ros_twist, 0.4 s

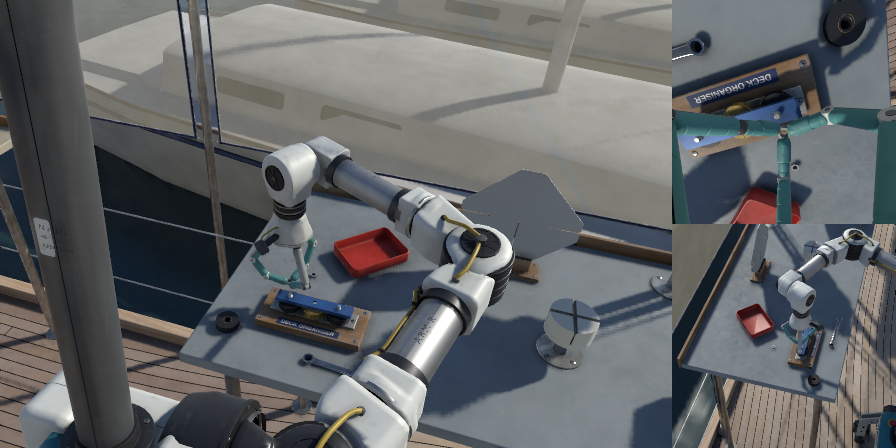R 551 -1 52, 0 1 -100, 75 66 0, 9, tips 0 -11 166, 10 5 167, -9 5 167. Camera -216 -291 855, 77 20 -61, 28 -96 4

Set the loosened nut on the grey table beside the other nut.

twist: {linear: {x: 0.202, y: 0.099, z: -0.033}, angular: {x: -0.01, y: 0.00, z: -1.82}}
gripper: {position: 0.000}
thumb: {thumb_x: 0.000, thumb_y: 0.000, thumb_z: 0.000}
index: {index_x: 0.000, index_y: 0.000, index_z: 0.000}
middle: {middle_x: 0.000, middle_y: 0.000, middle_z: 0.000}
